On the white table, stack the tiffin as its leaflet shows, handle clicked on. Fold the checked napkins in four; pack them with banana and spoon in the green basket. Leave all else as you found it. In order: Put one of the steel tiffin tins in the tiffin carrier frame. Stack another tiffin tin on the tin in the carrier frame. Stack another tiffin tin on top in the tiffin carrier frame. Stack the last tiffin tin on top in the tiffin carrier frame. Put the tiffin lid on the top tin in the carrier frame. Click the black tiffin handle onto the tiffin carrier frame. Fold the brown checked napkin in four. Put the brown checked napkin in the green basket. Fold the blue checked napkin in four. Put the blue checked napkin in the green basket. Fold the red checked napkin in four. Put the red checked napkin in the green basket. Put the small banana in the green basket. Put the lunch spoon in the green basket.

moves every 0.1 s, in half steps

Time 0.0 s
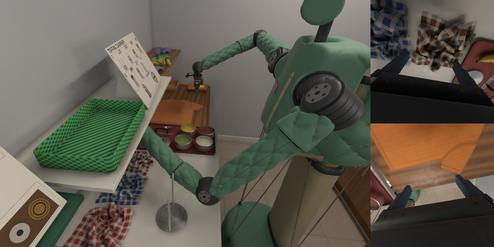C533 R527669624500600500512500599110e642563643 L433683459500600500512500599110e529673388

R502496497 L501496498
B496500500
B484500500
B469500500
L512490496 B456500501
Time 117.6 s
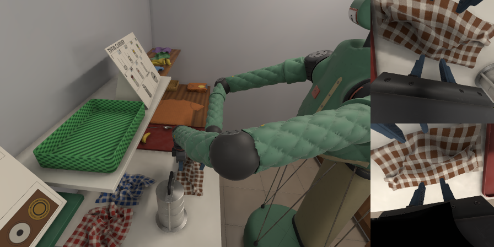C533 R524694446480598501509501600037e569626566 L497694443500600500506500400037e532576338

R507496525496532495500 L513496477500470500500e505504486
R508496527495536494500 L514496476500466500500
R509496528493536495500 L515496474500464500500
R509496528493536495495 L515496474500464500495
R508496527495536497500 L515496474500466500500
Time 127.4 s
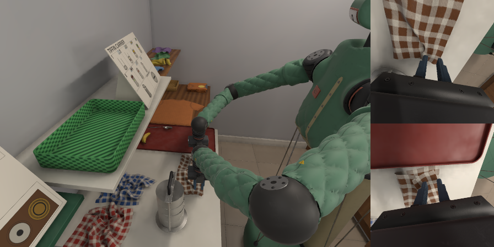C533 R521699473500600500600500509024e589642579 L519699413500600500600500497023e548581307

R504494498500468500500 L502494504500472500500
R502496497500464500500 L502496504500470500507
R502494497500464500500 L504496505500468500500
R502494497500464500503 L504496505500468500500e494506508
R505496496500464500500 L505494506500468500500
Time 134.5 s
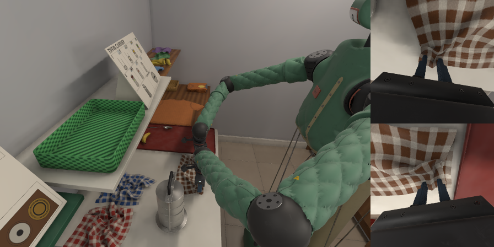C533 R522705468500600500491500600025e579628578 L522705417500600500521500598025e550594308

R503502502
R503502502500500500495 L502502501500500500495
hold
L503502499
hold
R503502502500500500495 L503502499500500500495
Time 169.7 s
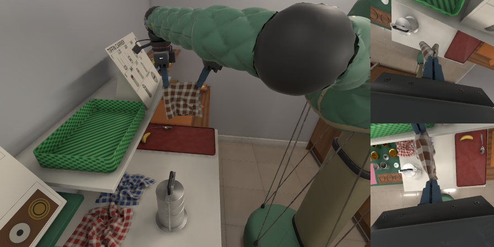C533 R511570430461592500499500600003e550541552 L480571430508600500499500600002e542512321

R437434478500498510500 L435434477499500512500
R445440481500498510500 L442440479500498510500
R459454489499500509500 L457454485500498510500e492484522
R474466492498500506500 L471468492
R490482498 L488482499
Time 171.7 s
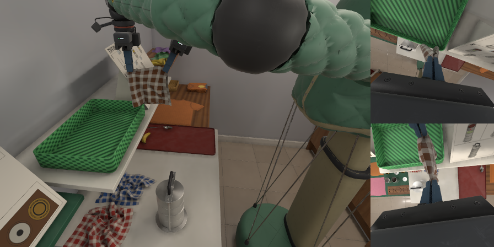C533 R481557427455589499498500600003e532532548 L450558426501600500498500600002e527506324

B513500500
B509500500
hold
hold
hold
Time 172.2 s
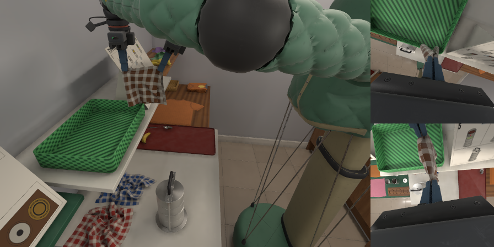C533 R477557427455589499498500600003e528532548 L446557427501600500498500600002e523506324

hold
hold
hold
R487498505 L488498504
R474498506 L475498505
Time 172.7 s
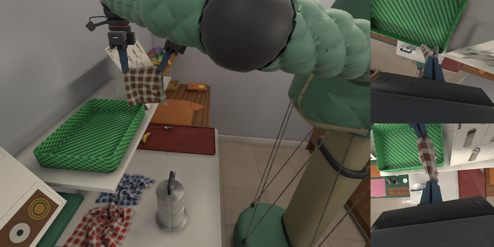C533 R477557427455589499498500600003e528532548 L446557426501600500498500600002e522506325

R454498507 L454498507
R437500510 L435498509
R422498511 L422498511e464514577
R419500512 L419500512e466510581
R419500512 L418498509e465514585
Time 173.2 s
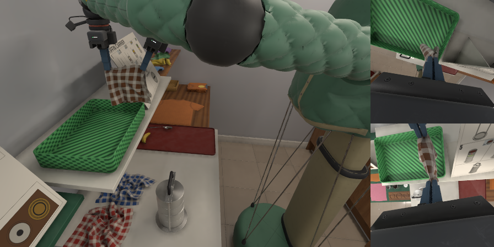C533 R459556429455589499498500600003e527531546 L428557428501600500498500600002e517507336

R420500510 L419496507e467516589
R424504508 L424504508e466524595
R431514508 L431512508e468528595
R451530507 L452528506e476530576
R475546505 L473544503
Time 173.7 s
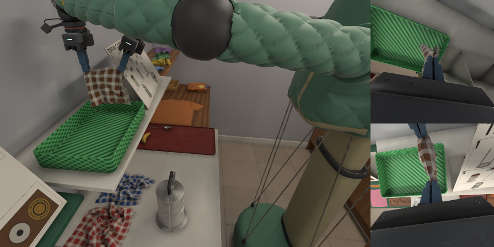C533 R440560430455589499498500600003e525532540 L409561429501600501498500600002e512510351

R493556503 L492552502
R501558498 L501554498
R506556492 L504550491
R504546483 L503544482
R504534473 L501532474
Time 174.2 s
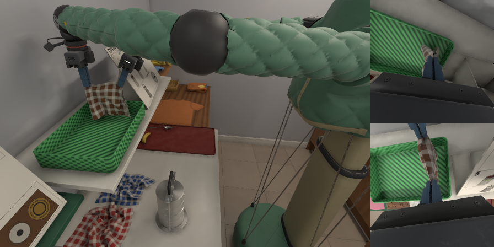C533 R439573428455589499498500600003e525539539 L408574427500600500498500600002e511517350

R504528466 L502526465
R505524462 L503522461e497520505
R505522462 L503520461
R505522462e493530451 L503518463
R505524462 L503522463
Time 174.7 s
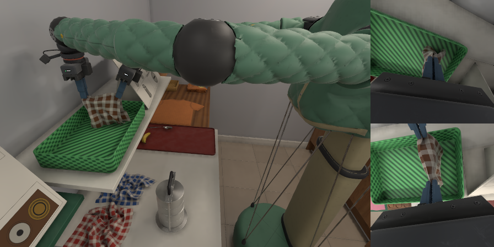C533 R438580418455589499498500600003e523542530 L408581417500600500498500600002e513520343

R503526463 L502522465
R505526465 L501524467
R504524469 L502522470
R504518476 L503516475
R504510488 L504506488
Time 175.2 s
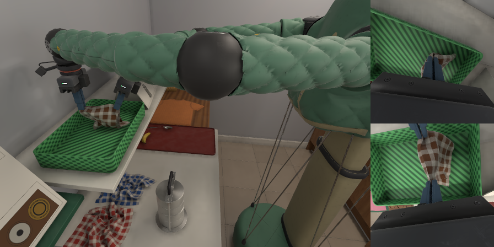C533 R438587409455589499498500600003e522545522 L408588408501600500498500600002e515523337

hold
hold
hold
hold
R504496501
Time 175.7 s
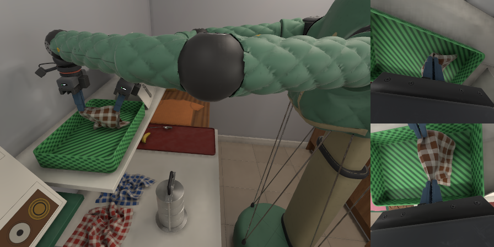C533 R438587409455589499498500600003e522546522 L408588408500600500498500600002e515523336

R506496499
hold
R506494502
hold
hold
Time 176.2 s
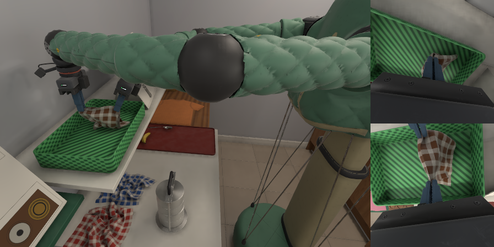C533 R439587408455589499498500600003e522545522 L408588408500600500498500600002e515523336

hold
R505504493 L501504496
R503512485 L502514487
R503520475500502500500 L502522477500502500500
R503524471 L501524474
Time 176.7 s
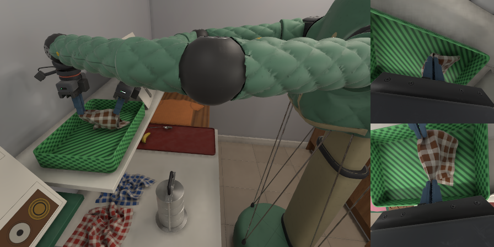C533 R438590406455589499499500600003e522547519 L408591405501600500499500600002e515525335

R504526469 L502526472
R503526471 L503528475e494524515
R503524475 L502524480499502502500e491520520
R505524479499502502500 L501520484
R503522485 L501522484
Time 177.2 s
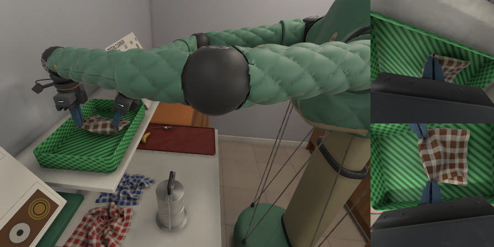C533 R438597398455589500500500600003e522550512 L407598398501600500500500600002e516528332

R504522483500500500500 L501522484
R504520483 L500522486
R504522483 L502522487
R502520487 L502520487
R504516488e504526466 L501516491
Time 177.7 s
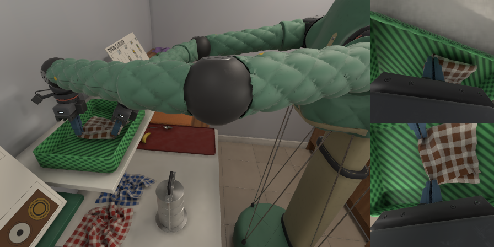C533 R438604394455589500500500600003e522553507 L407605394501600500500500600002e517531330

R505508493 L502508497
hold
hold
hold
R503496495500500500510 L502496497500500500511
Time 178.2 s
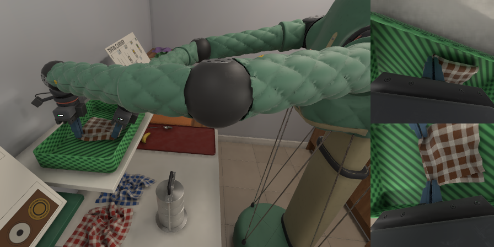C533 R438605393455589500500500600003e522555506 L407606393501600500500500600002e517532329

R502496490500500500516 L500496490500500500517
R502496487 L500496486
R502494487500500500505 L502494487500500500505
R504494488 L504494488
R504494488 L504494488
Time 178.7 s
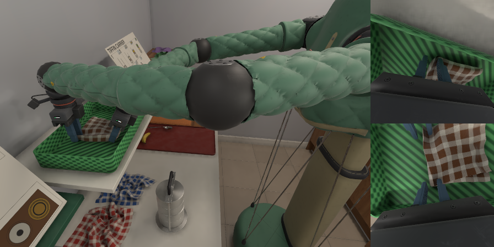C533 R438605390455589500500500600025e522554503 L407606390501600500500500600024e518532328

R504494488 L505494486
R503490485500500500503 L503490485499500502503
R504482488 L504482488e491504520
R503474492 L503472495e489498526
R503462499 L503460499e488494528
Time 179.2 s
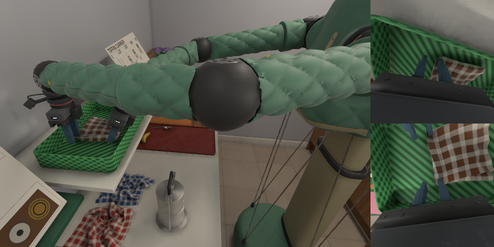C533 R437603386455589500500500600028e522552499 L407604386500600500500500600027e519530326

R505452503499500502503 L503452502
R507442507 L505442506
R509438508 L509438511500500500503
R511434512 L511434512
R513434514e498482492 L514434512e488484528
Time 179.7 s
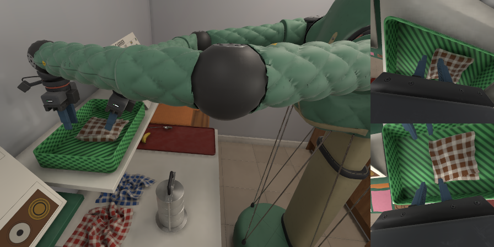C533 R439589387454589500500500600031e521545502 L408590388500600500500500600028e520525325

R511444512 L512442511e488484528
R510458510 L509454511
R507478505 L505478506
R503490502
hold
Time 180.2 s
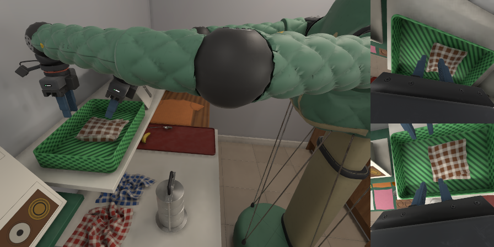C533 R440581389454589500500500600031e521542503 L409581389500600500500500600030e520520325

R503496502
hold
hold
R505494503 L508494503
R504494505 L508494503
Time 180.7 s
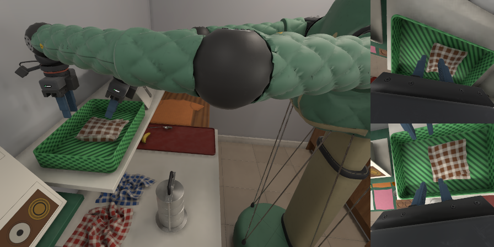C533 R440580389454589500500500600031e521541504 L409581389500600500500500600030e520520324

L505494503
hold
hold
hold
R516496509499502497500 L514496497
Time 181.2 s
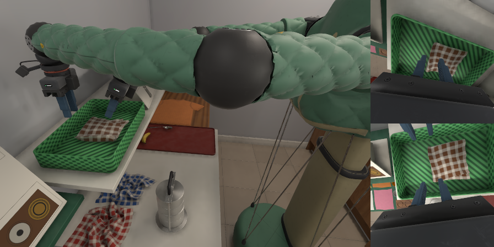C533 R440580390454589500500500600031e521541504 L409581389500600500500500600030e520520324

R530496516499504494500 L526494491
R551494528498506492500 L543490484
R569494538498508489500 L556488478500502500500
R585494546497510486500 L570488473e525506457
R593494552498512482500 L577486470501502498500e531500451
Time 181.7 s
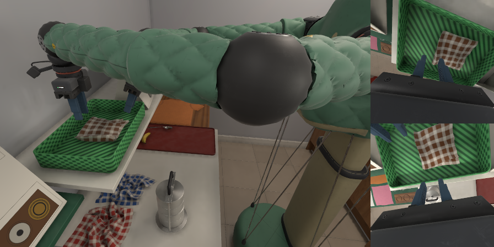C533 R456580398463593501507502600031e521543514 L422580383500600500501500600030e527519313

R597494553496512481500 L580486468501502498500e531502451
R597496553496512481500e509534543 L579488467e537506450
R595502556498512479500e511538544 L582494469500502500500e536508452
R592510557498514479500e511518551 L584496473500504500500
R585528559498514482500e512504557 L591502481
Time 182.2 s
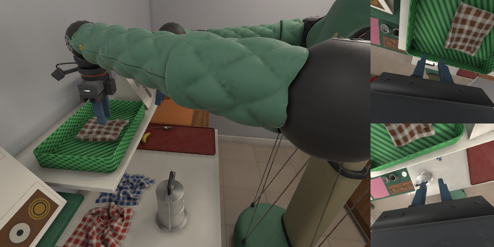C533 R479581412479598502519502598031e524548530 L443578375499600500503500600030e540518295

R574546558499516484500e515516556 L596508488499504497500
R556566556497516486500e519548547 L594514497499504497500
R541580553498514489500e520562541 L589520505501504498500
R531590550497514491500 L587524512500504500500
R527590548497514491500 L586526513500504500500
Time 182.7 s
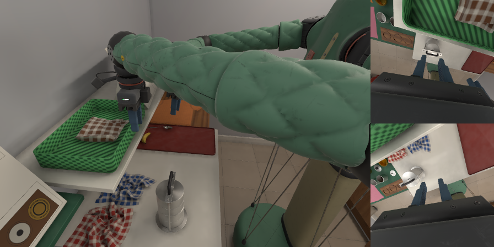C533 R491600425489599502532502595031e529558545 L466584375500600500507500600030e552521283

R526588547498514492500 L584526512500504500500
R529586547498514492500 L586526513501504498500e519512484
R527588545498514492500 L587528514499504497500
R525590544497514493500 L585526515498504499500
R519594540497514493500 L586534516500504500500
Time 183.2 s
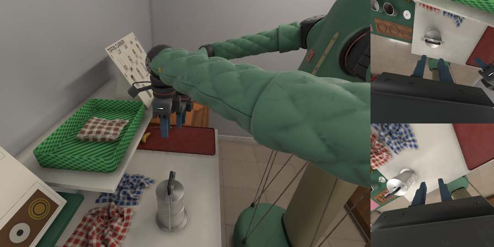C533 R497624437496600501544501590031e537572556 L488592378500600500510500599030e560524276

R511596537497514493500 L583538516501504498500
R501594527497514493500 L569536513e507516493
R495600521498516496500e522558496 L557534513e501510498
R486598513500516500500e517558485 L546530510
R481600506500516500500 L544532511
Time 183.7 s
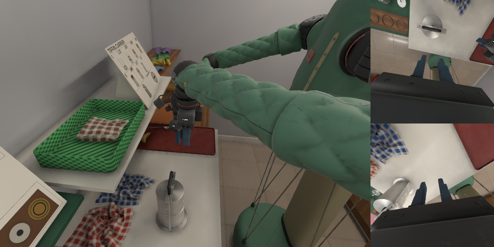C533 R495650442500600500555500583031e544586559 L503602381501600500512500599030e564528273

R473592501500516500500 L541528511
R471596499500516500500 L540534513
R470596498499516502500 L540536513
R472592498499514502500 L537534513
R474584499501514503500 L535530512
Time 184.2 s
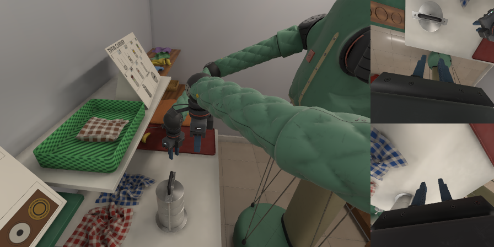C533 R487676441501600500566500575031e546597552 L512611384501600500512500599030e565531272

R477576501501512503500 L532528510
R484552499499508502500 L524518507
R490534500500506500500 L517512507
R494512501
L505498503
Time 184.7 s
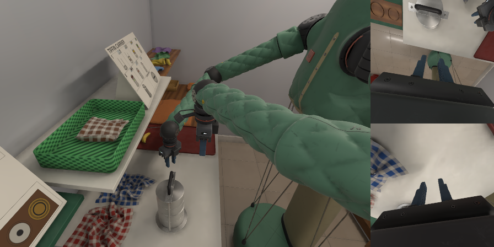C533 R483687441500600500571500571031e547602547 L516615385501600500512500599030e565534272

hold
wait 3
R500498500 L502498501
L500500500
R500498500
hold
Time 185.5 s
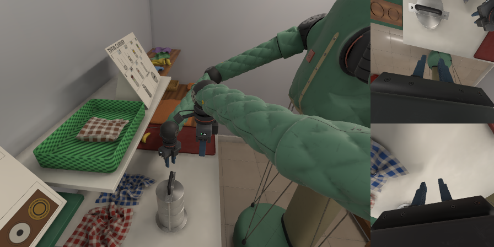C533 R483687441500600500571500571031e547602546 L516616385501600500512499599030e565534272

hold
hold
R495502497
R485508490
R470518480
R459524474
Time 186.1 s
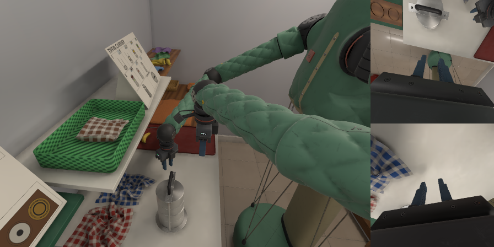C533 R478690438500600500571500571031e546602542 L516616385501600500512500599030e565534272

R451530469
R448532469
R451530469
R456526472 L504496505
R466522479
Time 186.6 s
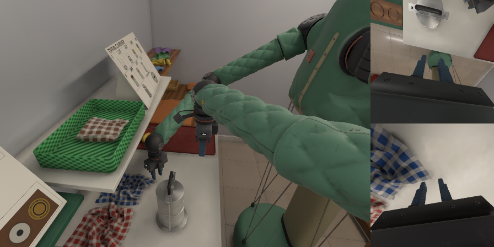C533 R466698430501600500571499571031e542604525 L516616385501600500512499599030e565534272

R476516486
R484514489
R487512491
R488512492
R490510493
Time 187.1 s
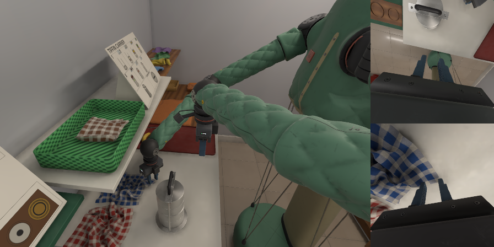C533 R461703426500600500571500571031e542605516 L516616385501600500512500599030e565534272

R496506495
R500500500
hold
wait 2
R502500501
R500504500
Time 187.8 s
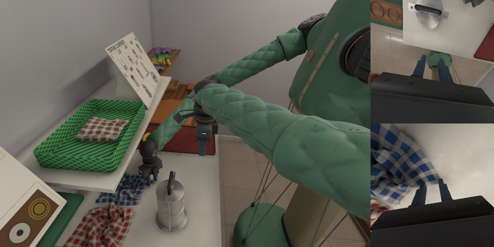C533 R460704426500600500571500571031e542605514 L516616385501600500512499599030e565534272

R501508498
R501506498
R503502499
hold
hold
hold
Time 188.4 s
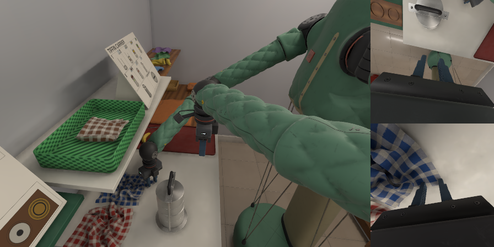C533 R460705426500600500571500571031e542606513 L516616385501600500512499599030e565534272

hold
R502498501500500500497
hold
hold
hold
R503498502500500500496
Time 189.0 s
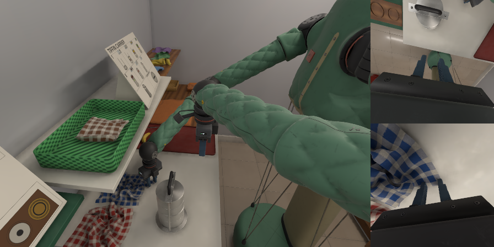C533 R460705425500600500571500571028e542606513 L516616385501600500512499599030e565534272

hold
hold
hold
R503498502500500500496
hold
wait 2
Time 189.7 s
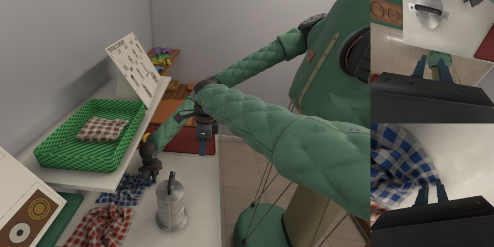C533 R460705425500600500571500571020e542606513 L516616385501600500512499599030e565534272

R503498502500500500495
hold
hold
hold
R502498501500500500496
hold
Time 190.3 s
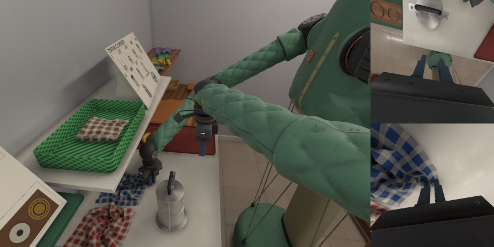C533 R460705426500600500571500571012e542606513 L516616385501600500512499599030e565534272

R502498501500500500497
hold
R503498502500500500497
hold
R503498502500500500505
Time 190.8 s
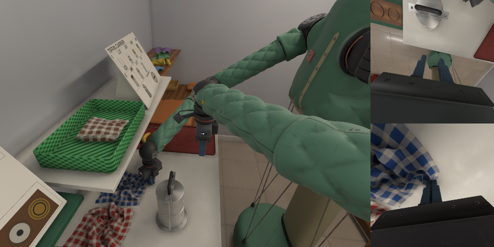C533 R460706425500600500571500571002e542606513 L516616385501600500512499599030e565534272

hold
hold
R503496502
hold
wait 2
R502496501500500500495
